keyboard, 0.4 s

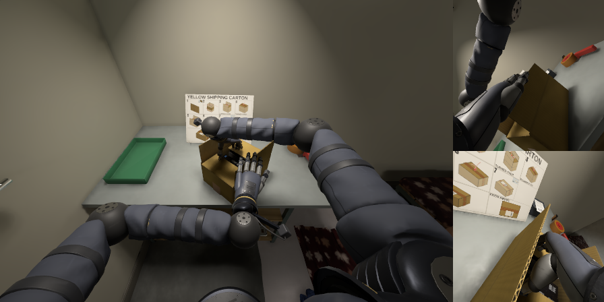R 5 480 541, 0 100 1, 65 -1 76, 90, tips 15 -6 124, 21 99 126, 3 99 125, -13 100 122, -28 100 105. L 78 448 331, -4 79 61, -32 57 -76, 30, tips 56 -104 74, 27 -143 97, 4 -154 102, -18 -145 97, -40 -121 88. Base. Head -19 41. Camera 1397, 0 66 75, 100 0 0

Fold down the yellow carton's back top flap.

L> a12 f25 w12 q1
